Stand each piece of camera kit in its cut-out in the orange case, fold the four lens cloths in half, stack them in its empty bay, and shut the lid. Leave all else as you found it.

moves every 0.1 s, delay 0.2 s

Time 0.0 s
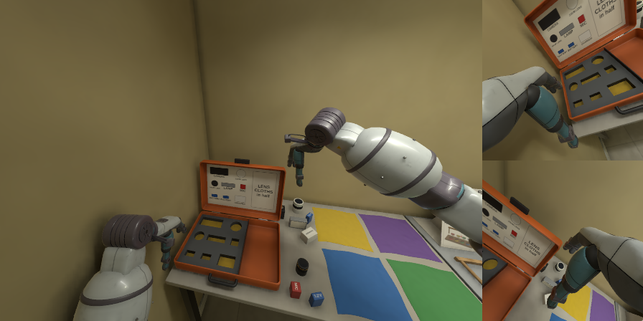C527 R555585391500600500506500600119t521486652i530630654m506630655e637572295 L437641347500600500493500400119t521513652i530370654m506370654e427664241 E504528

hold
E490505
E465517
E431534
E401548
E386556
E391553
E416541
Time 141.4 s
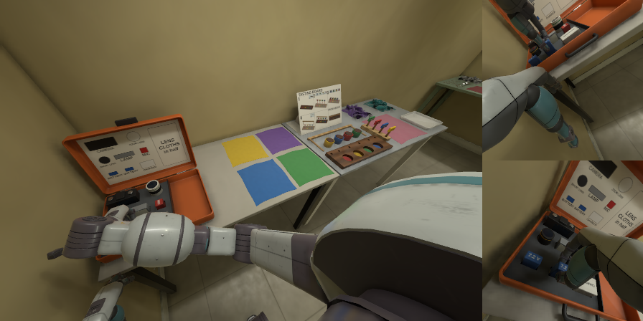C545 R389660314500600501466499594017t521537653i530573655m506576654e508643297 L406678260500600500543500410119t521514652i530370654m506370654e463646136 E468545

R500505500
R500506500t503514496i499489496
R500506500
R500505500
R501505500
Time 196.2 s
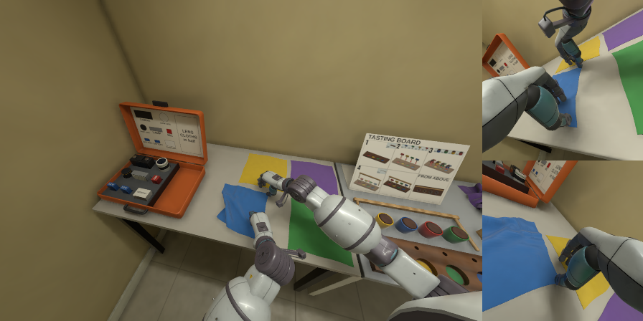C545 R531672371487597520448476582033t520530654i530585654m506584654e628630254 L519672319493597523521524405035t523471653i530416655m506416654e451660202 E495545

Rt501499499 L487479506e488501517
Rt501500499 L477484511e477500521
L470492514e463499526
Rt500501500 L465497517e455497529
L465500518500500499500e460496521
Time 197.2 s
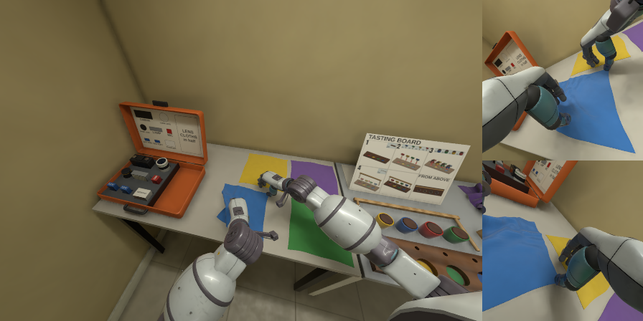C545 R531672371487597520448476582032t521532653i530585654m506584654e628630254 L495662331495597524521525405033t522469653i530416655m506416654e423658220 E495545

L466501517e475493504
L466503517500500499500e475492503
L471508514e478493500
L480516510e484495496
L490522505e492497493
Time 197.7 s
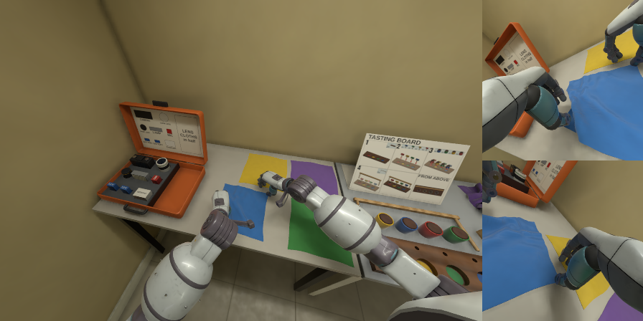C545 R531672371487597520448476582032t521532654i530585654m506584654e628630254 L478663340495597524521524405033t522469653i530416655m506416654e410654221 E495545

L497521502e497499493
Rt501499499 L500514500e499500495
L500509499e500500497
Rt501499500 L500503500
L500501500
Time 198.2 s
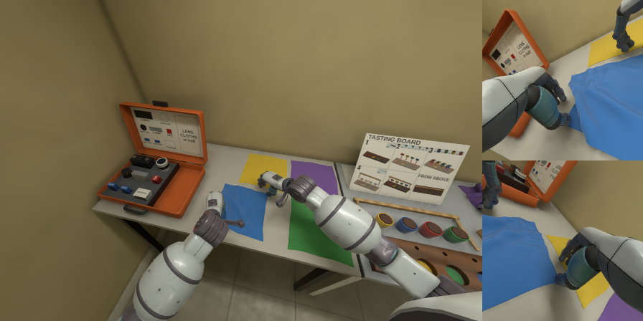C545 R531673371487597520448476582032t521532653i530585654m506584654e628630254 L474672341495597524521524405033t522469653i530416655m506416654e408654218 E495545

hold
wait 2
L500501500
Rt499500500
L500502500
L500502500
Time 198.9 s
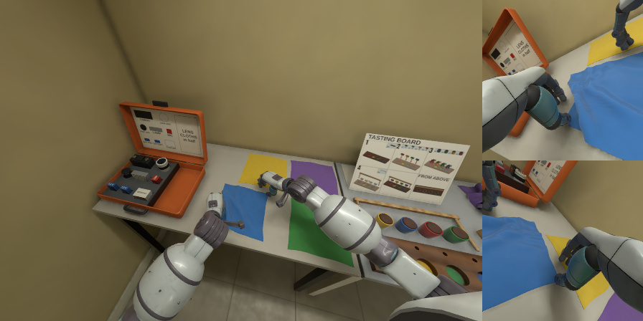C545 R531673371487597520448476582032t521532653i530585654m506584654e628630254 L474672342496597524521524405032t522468653i530416655m506416654e408654218 E495545

Lt499500500
Lt499500500
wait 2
L499502500
L497502498
L495501496
L492501493
L490501491t498502500
L489502490
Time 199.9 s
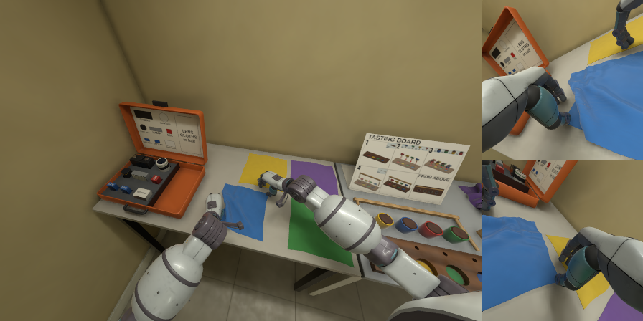C545 R531673371487597520448476582032t521532653i530585654m506584654e628630254 L472673340496597524521524405031t522467653i530416655m506416654e407653216 E495545

Rt500500501 L489502489t498503500
L488501489
L488501489
L489502490t498504501
Rt500499499 L491502492
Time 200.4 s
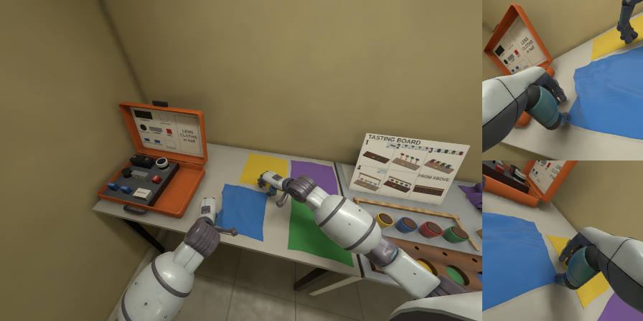C545 R531672371487597520448476582031t521532654i530585654m506584654e628630254 L467673335496597524521524405031t522467653i530416655m506416654e401651210 E495545

L493502494t497505501
L495502495
hold
L498502499t497506501
hold
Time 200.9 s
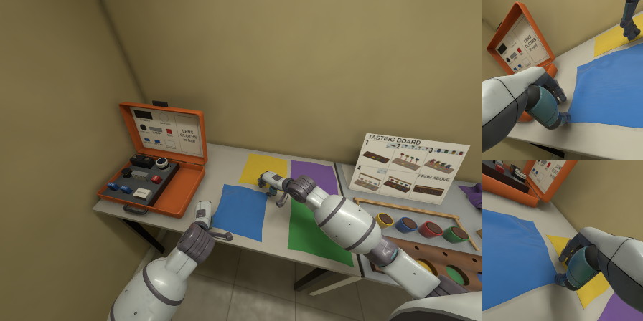C545 R531673371487597520448476582032t521532653i530585654m506584654e628630254 L464673332496597524521524405030t522466653i530416655m506416654e398649207 E495545

Lt496507501
hold
Lt496507501
Rt500498500i500502500m500502500 L499502499t496508501i500499500m500499500
R500496500t500493500i500505500m500506500 L499498499t496513501i500495500m500496500
R500490500t500488500i500508500m500509500 L499493500t496517500i500492500m500492500
R499483499t500487500i500510500m500511500 L501485502t498521499i500490500m500490500
R498479496i500509500m500509500 L503479503t500514499i500490500m500490500
R496483492499504500500 L505482507498504501500t503502500
